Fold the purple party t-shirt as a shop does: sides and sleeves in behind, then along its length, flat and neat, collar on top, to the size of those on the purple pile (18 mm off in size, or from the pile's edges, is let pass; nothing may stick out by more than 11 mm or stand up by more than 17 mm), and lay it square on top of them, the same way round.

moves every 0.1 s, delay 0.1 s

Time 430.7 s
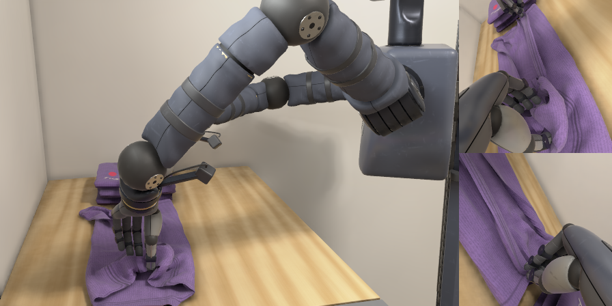C513 R449595551477597509424488436000t513542624i522550626m503550625r487547621l473549609e527544626 L461596468500600501531501405043t515482624i521424626m504424625r488423622l473422609e521493441

Lt500494500i500506500m500505500r500506500l500503500
Lt500495500i500506500m500505500r500506500l500504500
Lt500496500i500506500m500505500r500506500
Lt500496500i500506500m500505500r500506500l500504500
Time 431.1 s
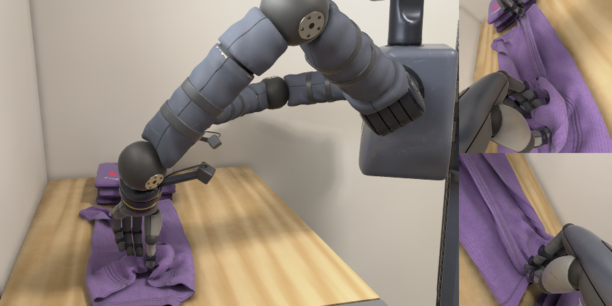C513 R449595551477597509424488436000t513542624i522550626m503550625r487547621l473549609e527544626 L461596468500600501531501405029t515475625i521432626m504430625r488431622l473426609e521493441

Lt500495500i500506500m500505500r500506500l500504500
Lt500495500i500506500m500505500r500506500l500505500
Lt500495500i500507500m500506500r500506499l500505500
Lt500495500i500507500m500506500r500506499l500505500
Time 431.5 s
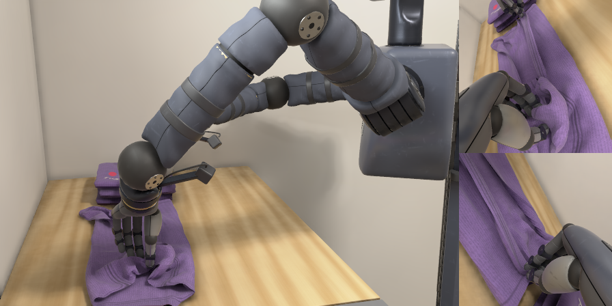C513 R449595551477597509424488436000t513542624i522550626m503550625r487547621l473549609e527544626 L461596468500600501531501405016t515470625i521440626m504437626r488439622l473431610e521493441

Lt500495500i500507500m500506500r500506500l500506500
Lt500495500i500507499m500506500l500506500
Lt500495500i500508498m500506500r500505500l500506500
Lt500494499m500506499r500506500l500506500
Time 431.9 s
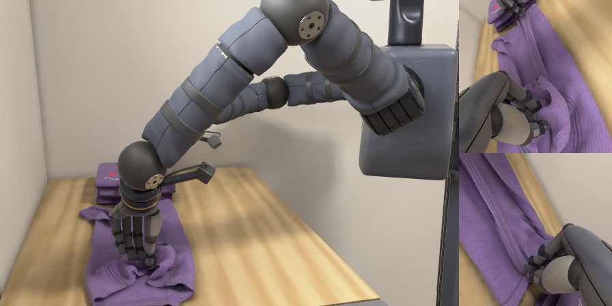C513 R449595551477597509424488436000t513542624i522550626m503550625r487547621l473549609e527544626 L461596468500600501531501405003t515464625i521448626m504445626r487446622l472439610e521493441

Lt500493499m500506499r500506500l500506500
Lt500494499i499503499m500501499l500507500
Lt501484494i498510496m501504498l500507500
Lt503472488i497516493m501507496
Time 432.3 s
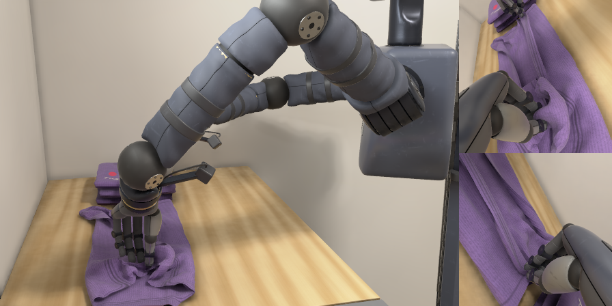C513 R449595551477597509424488436000t513542624i522550626m503550625r487547621l473549609e527544626 L461596468500600501531501405000t515463626i522449626m504450626r487452622l472447610e521493441

Lt505464482i497522490m501510495
Lt504465483i495520491
hold
L500499501i496520491
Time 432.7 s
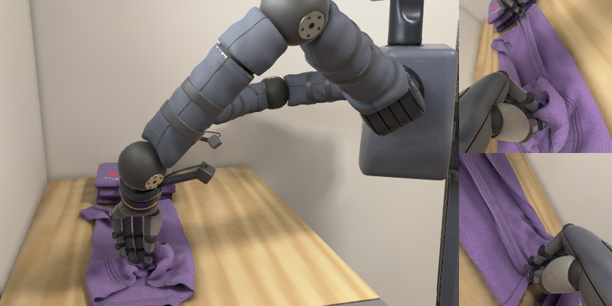C513 R449595551477597509424488436000t513542624i522550626m503550625r487547621l473549609e527544626 L461596468500600501531501405000t513460624i523450626m504449626r487453622l472451610e521493441

Li497521490
L500500501
L500500501
L500500501
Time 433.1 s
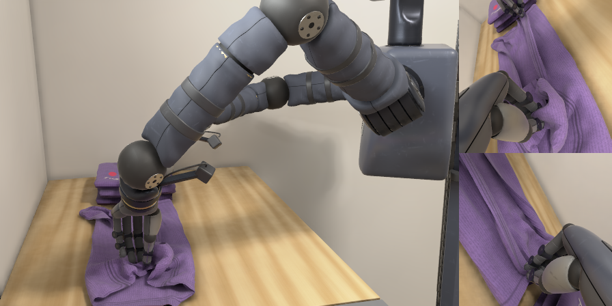C513 R449595551477597509424488436000t513542624i522550626m503550625r487547621l473549609e527544626 L461596469500600501531501405000t512460624i522449626m504448626r487453622l472451610e520493441

hold
L500500502
hold
hold
L500499501
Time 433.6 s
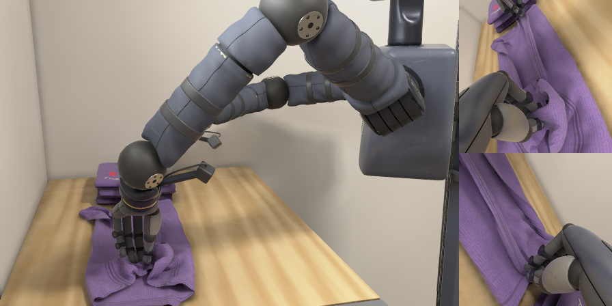C513 R449595551477597509424488436000t513542624i522550626m503550625r487547621l473549609e527544626 L460596469500600501531501405000t512460624i522449626m504448626r487453622l472451610e520493442

hold
L500500501
L500500501
L500500501
hold
L500500501
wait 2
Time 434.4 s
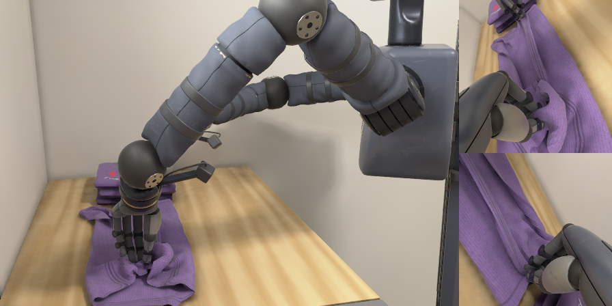C513 R449595551477597509424488436000t513542624i522550626m503550625r487547621l473549609e527544626 L460596470500600501531501405000t512460624i522449626m504448626r487453622l472451610e520493442

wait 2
L499499500
L497498500
L495497499500501500500
L494496498
L493496497
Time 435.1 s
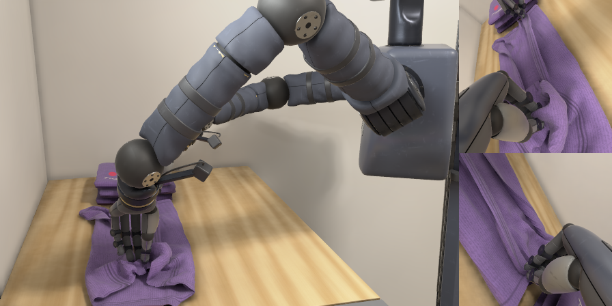C513 R449595551477597509424488436000t513542624i522550626m503550625r487547621l473549609e527544626 L459595470500600501530501405000t512460624i522449626m504448626r487453622l472451610e519493442

L492497497e495500505
L491498497
L492498498
L492499497
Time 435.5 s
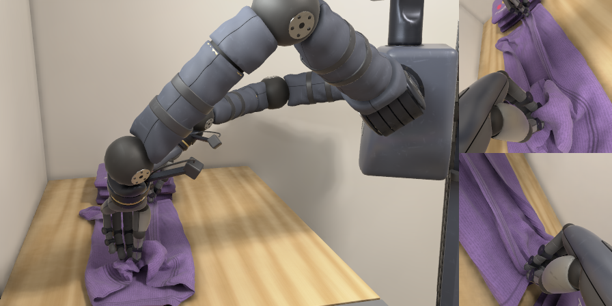C513 R449595551477597509424488436000t513542624i522550626m503550625r487547621l473549609e527544626 L456594468500600501530501405000t512460624i522449626m504448626r487453622l472451610e517493444

L492500496
L492502496
L491502497
L492502498
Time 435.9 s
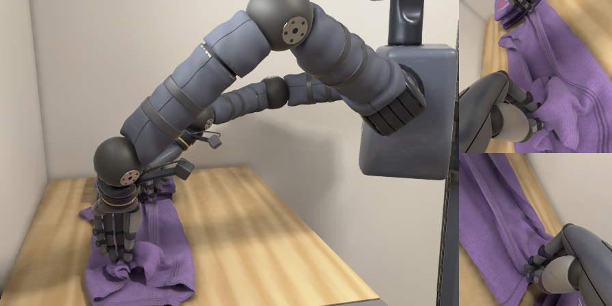C513 R449595551477597509424488436000t513542624i522550626m503550625r487547621l473549609e527544626 L452594467500600501530501405000t512460624i522449626m504448626r487453622l472451610e515495445

L494502498
L496502498
L497501498
L498501499
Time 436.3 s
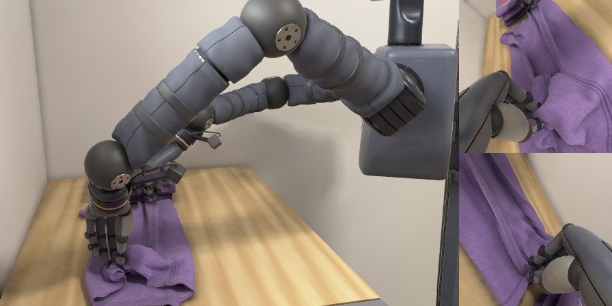C513 R449595551477597509424488436000t513542624i522550626m503550625r487547621l473549609e527544626 L449595466500600501530501405000t512460624i522449626m504448626r487453622l472451610e513498445

hold
hold
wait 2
L501498500
L501497500
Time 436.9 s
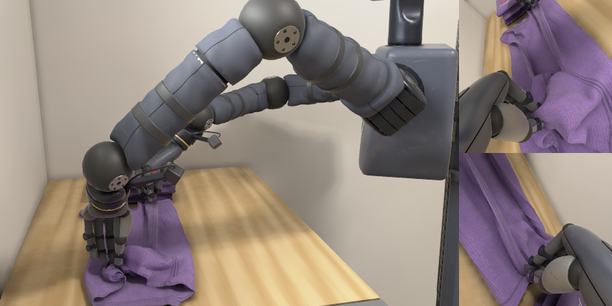C513 R449595551477597509424488436000t513542624i522550626m503550625r487547621l473549609e527544626 L449595466500600501530501405000t512460624i522449626m504448626r487453622l472451610e513498446

L501495501
L501494501
L501493501
L501492501
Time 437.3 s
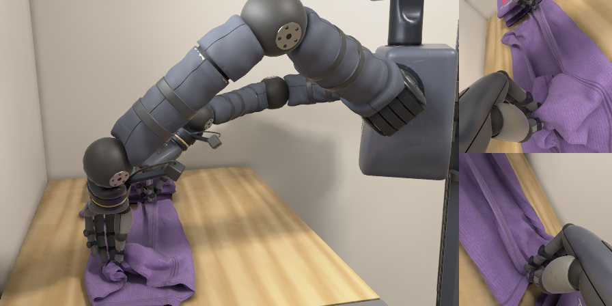C513 R449595551477597509424488436000t513542624i522550626m503550625r487547621l473549609e527544626 L449594466500600501530501405000t512460624i522449626m504448626r487453622l472451610e514497446

L502491501
L502491501
L501492501
L501494500
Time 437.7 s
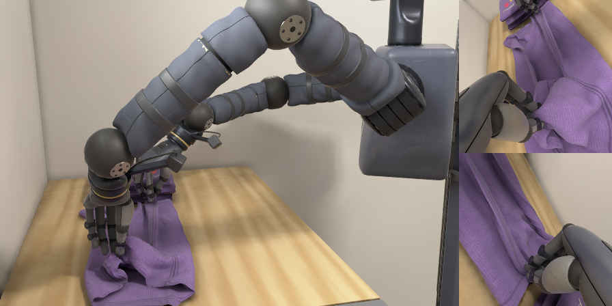C513 R449595551477597509424488436000t513542624i522550626m503550625r487547621l473549609e527544626 L450590466500600501530502405000t512460624i522449626m504448626r487453622l472451610e515494446

L500495500
hold
L500498500
hold
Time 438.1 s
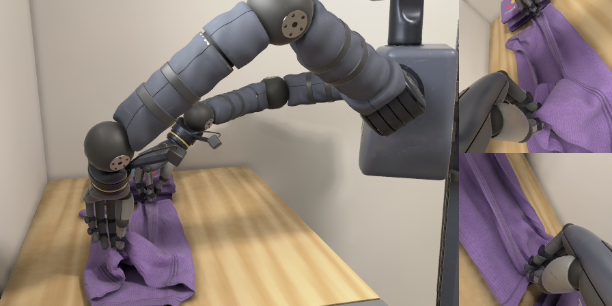C513 R449595551477597509424488436000t513542624i522550626m503550625r487547621l473549609e527544626 L450588466500600501530501405000t512460624i522449626m504448626r487453622l472451610e516493446

hold
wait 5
L501500501500500501500
hold
L502500501
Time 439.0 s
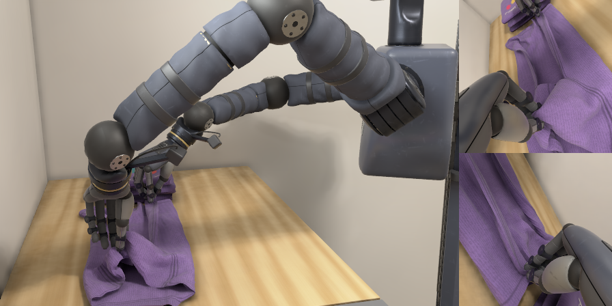C513 R449595551477597509424488436000t513542624i522550626m503550625r487547621l473549609e527544626 L450588466499600501530502405000t512460624i522449626m504448626r487453622l472451610e516493446

L505500501
L507501502
L509501503
L510502503
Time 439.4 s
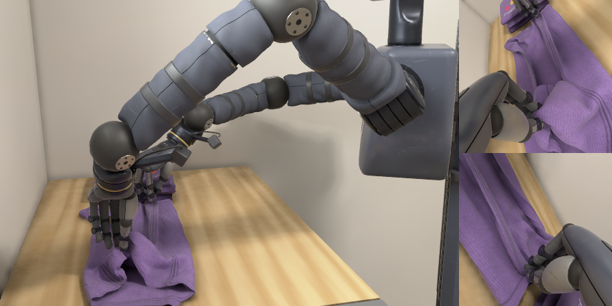C513 R449595551477597509424488436000t513542624i522550626m503550625r487547621l473549609e527544626 L452588467499600501530502405000t512460624i522449626m504448626r487453622l472451610e517492445

L510503503
L510503503501501500500
L510504503
L509504503
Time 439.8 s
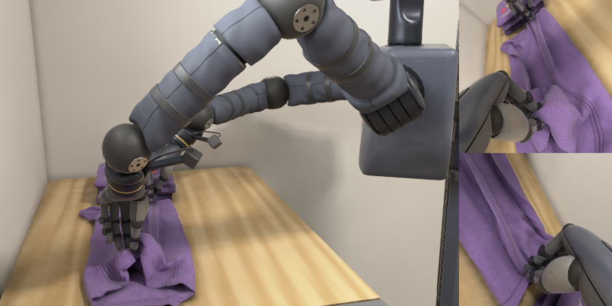C513 R449595551477597509424488436000t513542624i522550626m503550625r487547621l473549609e527544626 L456589468499600502529502404000t512460624i522449626m504448626r487453622l472451610e520491444

L509505504
L508505503
L509506503
L508507502
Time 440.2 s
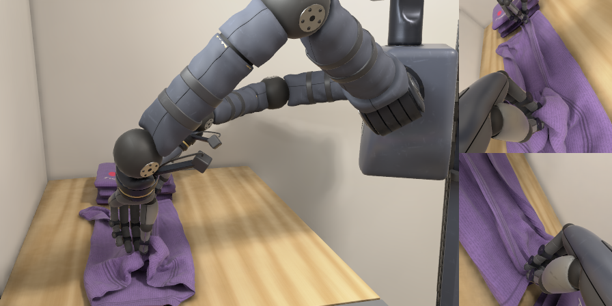C513 R449595551477597509424488436000t513542624i522550626m503550625r487547621l473549609e527544626 L460592470499600502529502404000t512460624i522449626m504448626r487453622l472451610e521491442

L507508502
L506507502
L505506502
L504504502
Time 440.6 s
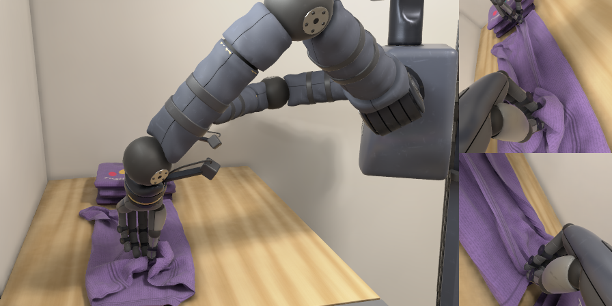C513 R449595551477597509424488436000t513542624i522550626m503550625r487547621l473549609e527544626 L463595470499600502529503404000t512460624i522449626m504448626r487453622l472451610e522492441

L502503501
L501501500
hold
hold
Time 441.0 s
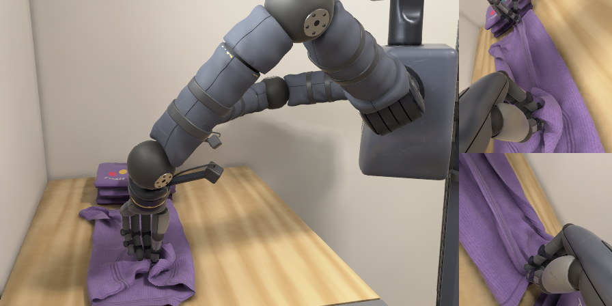C513 R449595551477597509424488436000t513542624i522550626m503550625r487547621l473549609e527544626 L464596471499600502529503404000t512460624i522449626m504448626r487453622l472451610e522492440

Ll500499500
Lt506477490i498511495m500503497r499494501l499495501
Lt504502498i499492500m500488499r499484501l497482502
Lt503521500i500477500m500474501r499476500l499473500
Lt504527501i499477500m501478500r500475500l501479499
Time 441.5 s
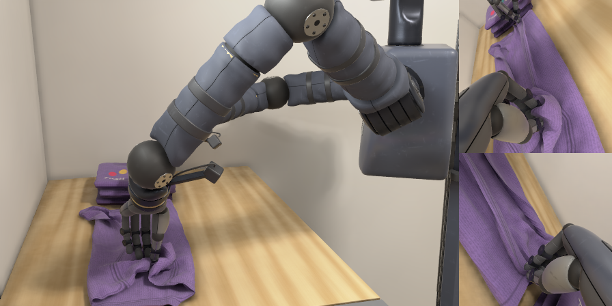C513 R449595551477597509424488436000t513542624i522550626m503550625r487547621l473549609e527544626 L464596471499600502529503404002t513460623i521445626m504441625r486442623l470439611e522492440

Li499483499m500487499r501486499l502490499
Lt500509500i500492499m500496499r501493499l502494499
Lt500502500
Li500499500
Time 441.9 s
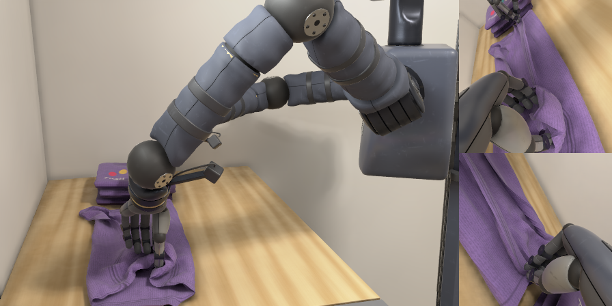C513 R449595551477597509424488436000t513542624i522550626m503550625r487547621l473549609e527544626 L464596471499600502529503404047t515485624i521423625m504423625r487422622l472422610e522492440

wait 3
L501500500
L503500501
L505500501
L506500501
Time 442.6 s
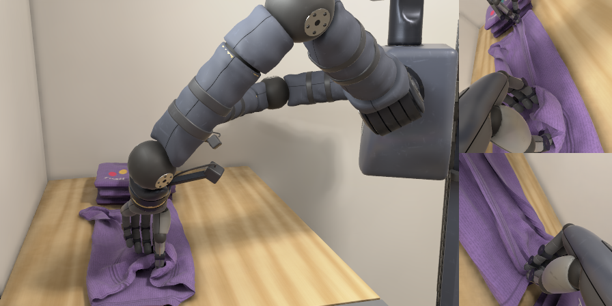C513 R449595551477597509424488436000t513542624i522550626m503550625r487547621l473549609e527544626 L464596471499600502529503404047t515484624i521422625m504423625r487422622l472420610e522492440

L506500501500499500500
L507500502
L508500502
L508499502499500499500
